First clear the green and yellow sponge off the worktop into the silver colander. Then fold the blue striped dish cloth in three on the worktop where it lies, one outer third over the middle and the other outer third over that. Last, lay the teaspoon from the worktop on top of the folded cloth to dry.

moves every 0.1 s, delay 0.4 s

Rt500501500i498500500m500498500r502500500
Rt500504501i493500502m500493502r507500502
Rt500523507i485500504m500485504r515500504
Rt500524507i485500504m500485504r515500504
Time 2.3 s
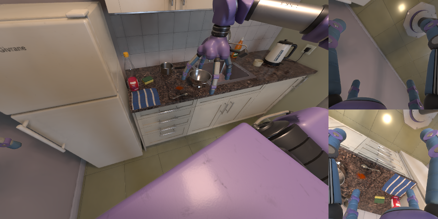C548 R552573373500600500400500499195t500390679i609500679m500609679r391500679 L359579273500600500587500550196t500610679i610500679m500390679r390500679

Rt500524505i488500502m500485503r512500502
Rt500527502i492500501m500484503r508500501
Rt500531498i493500500m500484502r507500500
Rt500531496i494500500m500484501r506500500
Rt500530493i494500500m500484501r506500500
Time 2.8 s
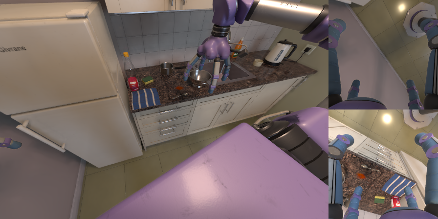C548 R552573373500600500400500499167t500410685i596500682m500596682r404500682 L359579273500600500587500550196t500610679i610500679m500390679r390500679

Rt500529490i494500500m500485500r506500500
Rt500527487i495500499m500485499r505500499
Rt500523488i495500499m500485499r505500499
Rt500518491i495500499m500485498r505500499
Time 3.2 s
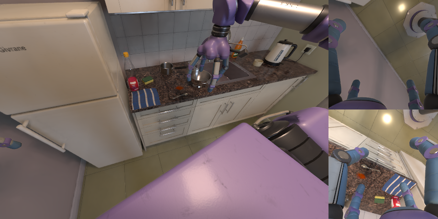C548 R552573373500600500400500499118t500442686i587500683m500579685r413500683 L359579273500600500587500550196t500610679i610500679m500390679r390500679

Rt500515492i495500499m500485497r505500499
Rt500515492i495500499m500485497r505500499
R499500500500499501500t500514492i495500499m500485496r505500499
R497501501500498502500t500514491i495500498m500486495r505500498
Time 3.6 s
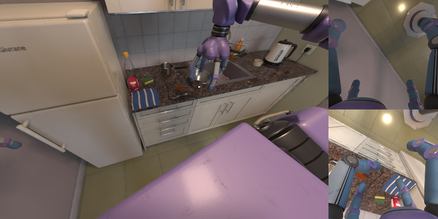C548 R552573373500600500400500499055t500483670i579500682m500558685r421500682 L359579273500600500587500550196t500610679i610500679m500390679r390500679

R496502502500497502500t500516483i496500499m500486495r504500499
R494503502499495503500t500516483i496500498m500486494r504500498
R492504503499493505500t500515483i497500499m500487494r503500499
R490504504500492506500t500513482m500487493
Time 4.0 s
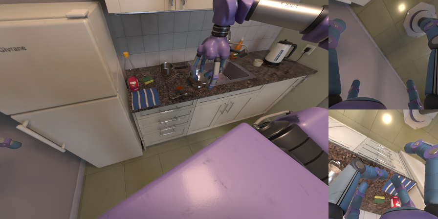C548 R552573373500600500400500499016t500504660i573500681m500539681r427500681 L359579273500600500587500550196t500610679i610500679m500390679r390500679

R488504504500491507500t500509486m500487493
R486505503500490508500t500505490m500488492
R485505504500489510500t500502493m500488492
R483505506500488511500t500501494m500489491
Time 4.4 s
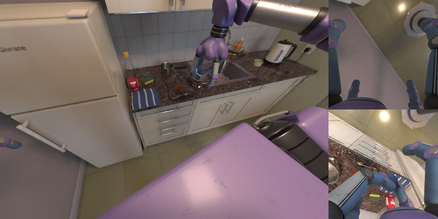C548 R549574374495600499401495491000t500524640i568500679m500522674r432500679 L359579273500600500587500550196t500610679i610500679m500390679r390500679

R480505507501487512500t500501496m500489491
R479504507502486513500m500489491
R478504507503486514500t500501500m500490490
R476503508504486515500m500490490
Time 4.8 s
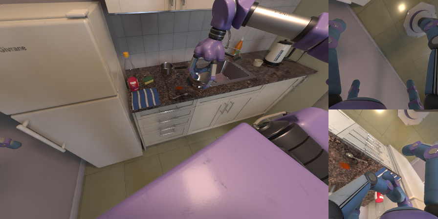C548 R544576375485599497403485479000t500533626i567500679m500510666r433500679 L359579273500600500587500550196t500610679i610500679m500390679r390500679

R474502509505485517500m500490490
R473501510506485518500m500491490
R472499511507486520500m500491490
R472497512508487521500m500491490
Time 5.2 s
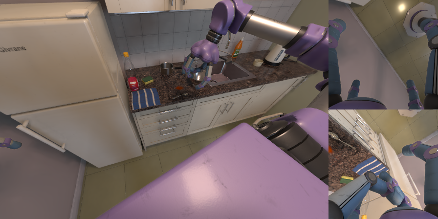C548 R533578378466594494416467457000t500533621i567500679m500500658r433500679 L359579273500600500587500550196t500610679i610500679m500390679r390500679

R473496514509489521500m500491490
R474494516511490522500m500491490
R474492518512492523500m500492490
R476491521513494524500m500492490
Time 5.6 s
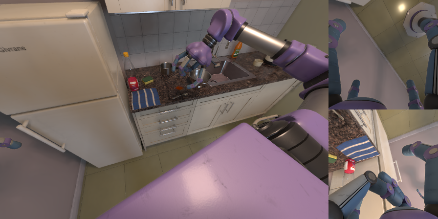C548 R521578382444582491439452437000t500534619i567500679m500498652r433500679 L359579273500600500587500550196t500610679i610500679m500390679r390500679

R478491524515496524500m500492490
R481490527516499524500m500492490
R484490529516502524500m500492490
R488492532516505523500m500493490
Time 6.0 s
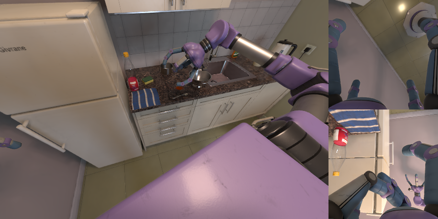C548 R511576387425565491464447423000t500534619i567500679m500496648r433500679 L359579273500600500587500550196t500610679i610500679m500390679r390500679

R492494535516508521500m500493490
R497497538516511520500m500493490
R502501540515514519500m500493490
R507506543514517516500m500493490
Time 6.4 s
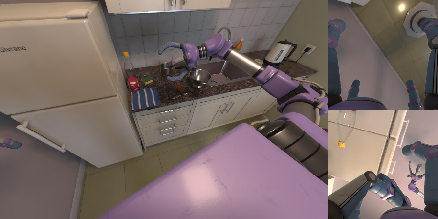C548 R501570399405532499487459410000t500534617i567500679m500495644r433500679 L359579273500600500587500550196t500610679i610500679m500390679r390500679

R511512545513520514500m500493490
R514518545510523512500
R517521544505524511500
R519519540498523511500
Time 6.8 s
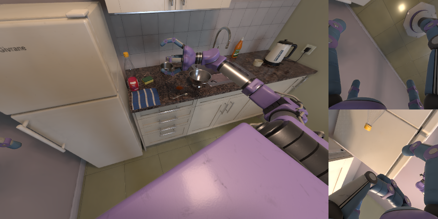C548 R499567415401502517483477404000t500534617i567500679m500495641r433500679 L359579273500600500587500550196t500610679i610500679m500390679r390500679

R517513534491521513500
R515504529485517516500
R512497524481513519500
R509494519477510522500
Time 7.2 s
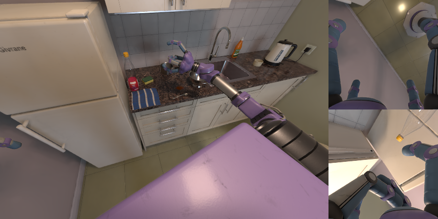C548 R505573435413480545458485411000t500535616i567500679m500494640r433500679 L359579273500600500587500550196t500610679i610500679m500390679r390500679

R507494515475508524500
R505497513475506525500
R501501510475505524500
R498506507474504523500
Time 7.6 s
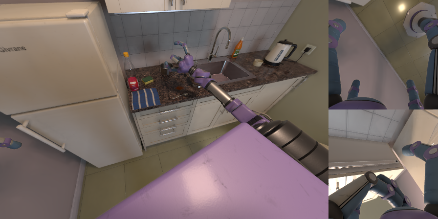C548 R512575449432474569444458428000t500535616i567500679m500495640r433500679 L359579273500600500587500550196t500610679i610500679m500390679r390500679

R496510503474503522500
R494513501474502520500
R492515500475502518500
R492517499477503515500
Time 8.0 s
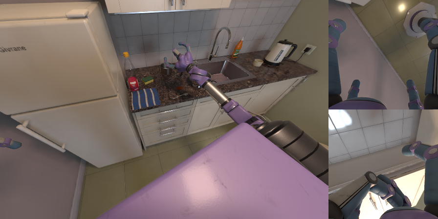C548 R515574455447481583461419456000t500535616i567500679m500495640r433500679 L359579273500600500587500550196t500610679i610500679m500390679r390500679

R492517499478503512500
R492518501480503508500
R492519502481503506500
R492519502482503504500
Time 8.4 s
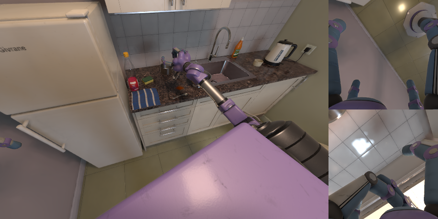C548 R513581456454499589489401493000t500535616i567500679m500494640r433500679 L359579273500600500587500550196t500610679i610500679m500390679r390500679

R491517500484502502500
R489516499485501501500
R488515497485501501500m500493491
R486513495485500501500
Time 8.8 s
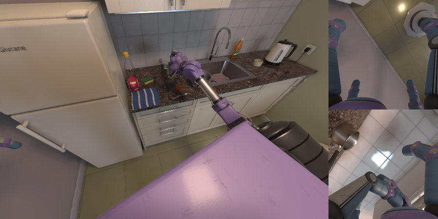C548 R510589456457519588504403523000t500535616i567500679m500494640r433500679 L359579273500600500587500550196t500610679i610500679m500390679r390500679

R485511493486499500500
R485510492487499500500m500493491
R484509491488498499500
R484507491489497498500
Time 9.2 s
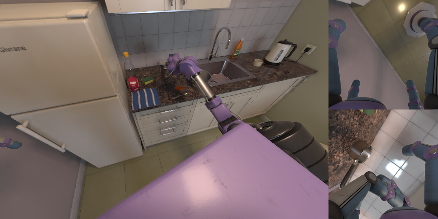C548 R505597455458538582507411545000t500535616i567500679m500494639r433500679 L359579273500600500587500550196t500610679i610500679m500390679r390500679

R484506491490496497500
R485506491492496496500
R485505492494495494500
R486504493495494493500
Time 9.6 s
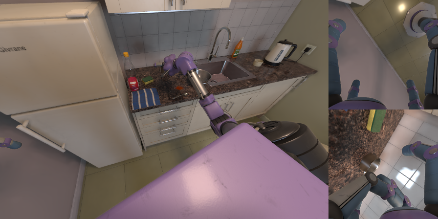C548 R498602451456553573506421561000t500535616i567500679m500494640r433500679 L359579273500600500587500550196t500610679i610500679m500390679r390500679

R486503494496494492500
R487502495497493491500
R487503495498492491500
R488502496499492491500
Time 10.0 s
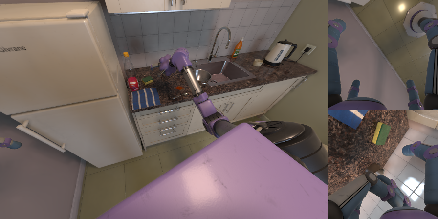C548 R492605447456564563498429570000t500535615i567500679m500494639r433500679 L359579273500600500587500550196t500610679i610500679m500390679r390500679

R489502496499493491500
R490501496499493491500
R491500497500493492500
R492500497500493493500
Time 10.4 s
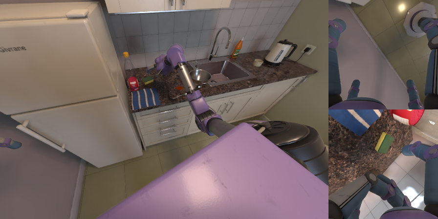C548 R486607444458572556481433572000t500535616i567500679m500494640r433500679 L359579273500600500587500550196t500610679i610500679m500390679r390500679

R492500497500494494500
R493500497500495495500
R495500498500496496500
R496499498500497496500
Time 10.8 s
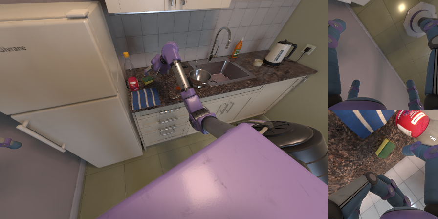C548 R482607443462577551465437569000t500535616i567500679m500494640r433500679 L359579273500600500587500550196t500610679i610500679m500390679r390500679

R497500499500498497500
R498500499
hold
R500500500500499500500
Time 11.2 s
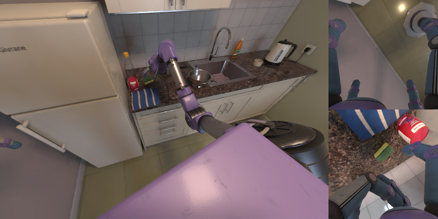C548 R479607441464580548455440566000t500535615i567500679m500494639r433500679 L359579273500600500587500550196t500610679i610500679m500390679r390500679

hold
R500500500500500500500
R500500500
R498504505
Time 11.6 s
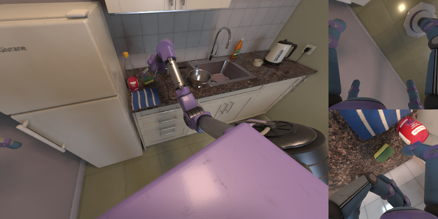C548 R478607441465581547452441565000t500535616i567500679m500494640r433500679 L359579273500600500587500550196t500610679i610500679m500390679r390500679

R495509512
R491516520501499501500
R489521527502498501500
R487526532502498501500
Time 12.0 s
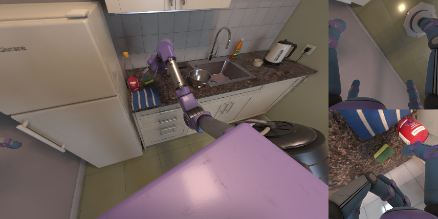C548 R478607441465581547451441565000t500535615i567500679m500493639r433500679 L359579273500600500587500550196t500610679i610500679m500390679r390500679

R485528536502498501500
R485529536502498501500
R486528535503498502500
R487524531503498502500
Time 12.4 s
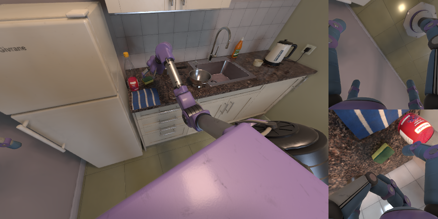C548 R475614449463580547451441564000t500535616i567500679m500494640r433500679 L359579273500600500587500550196t500610679i610500679m500390679r390500679

R490519525
R494511516
R498505506501500500500
hold
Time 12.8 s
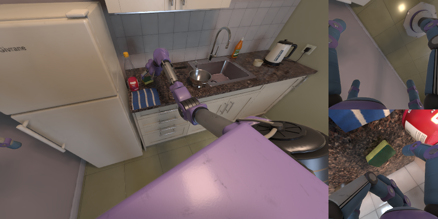C548 R468626464460579547450439561000t500535615i567500679m500493639r433500679 L359579273500600500587500550196t500610679i610500679m500390679r390500679

hold
hold
R498509502
R496518504500500499500
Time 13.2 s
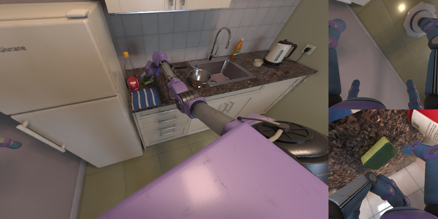C548 R465631472459578547449438559000t500535615i567500679m500493640r433500679 L359579273500600500587500550196t500610679i610500679m500390679r390500679

R495522505
R495520504
R496519504500500500500
R496516504
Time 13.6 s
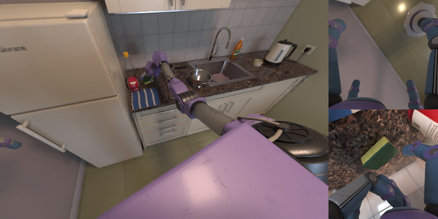C548 R465633472459578547449437559000t500535615i567500679m500493640r433500679 L359579273500600500587500550196t500610679i610500679m500390679r390500679

R498509502
R500503501
hold
hold
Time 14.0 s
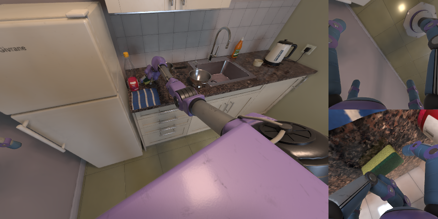C548 R463642474460578547449438559000t500535615i567500679m500493639r433500679 L359579273500600500587500550196t500610679i610500679m500390679r390500679

Ri489500500r511500500
Ri491500501r509500501
Ri491500501r509500501
Ri491500501r509500501
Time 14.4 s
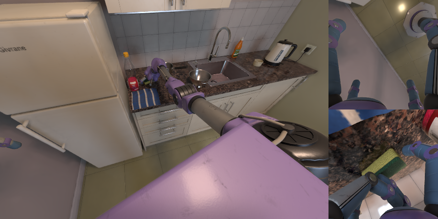C548 R462644474460578547449438559000t500535615i567500679m500493640r433500679 L359579273500600500587500550196t500610679i610500679m500390679r390500679

Ri490500500r510500500
Ri489500499r511500499
Ri489500499r511500499
Ri490500498r510500498
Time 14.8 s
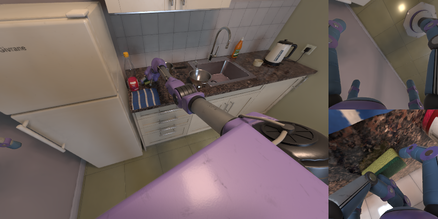C548 R462644474460578547449438559000t500535615i559500680m500493639r441500680 L359579273500600500587500550196t500610679i610500679m500390679r390500679

hold
Rt500499504
Ri494500499r506500499
hold
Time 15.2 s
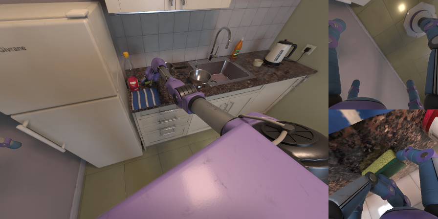C548 R462644474460578547449438559000t500535615i550500680m500494640r450500680 L359579273500600500587500550196t500610679i610500679m500390679r390500679

R500498500
R501491500t500500506
R503481500499500500500
R510470499498502499500
R518463498496505498500
R526463496494508498500
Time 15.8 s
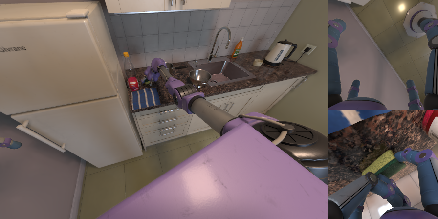C548 R462644474460578547449438559000t500534615i547500680m500493639r452500680 L359579273500600500587500550196t500610679i610500679m500390679r390500679

R533463496493511498500t500499504
R538466496492513498500
R539467495491513497500
R541471495490513497500t500499505
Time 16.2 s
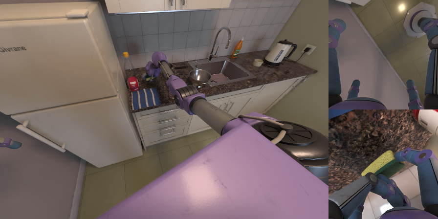C548 R467633474462580546450440563000t500535616i547500680m500494640r452500680 L359579273500600500587500550196t500610679i610500679m500390679r390500679

R544475495491513497500
R548483494492512498500t500500507
R549489494493510498500
R550495494494509498500m500493491
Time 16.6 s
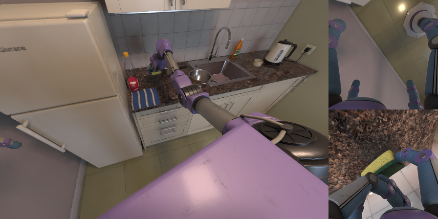C548 R482618472473586543461449577000t500535615i547500680m500493639r452500680 L359579273500600500587500550196t500610679i610500679m500390679r390500679

R551499494494508498500m500493491
R552501493494508498500t500499504m500493490
R551500494494509498500
R550500494494509498500
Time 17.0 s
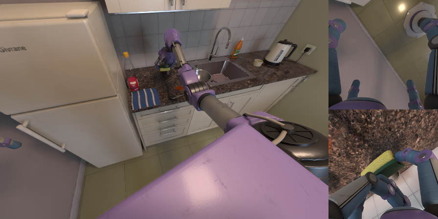C548 R503610469483591537474459587000t500535615i547500680m500493639r452500680 L359579273500600500587500550196t500610679i610500679m500390679r390500679

R550500494494508498500t500499505
R551500493494508498500t500499506
R551499494494509498500
R550499494494509498500t500500507
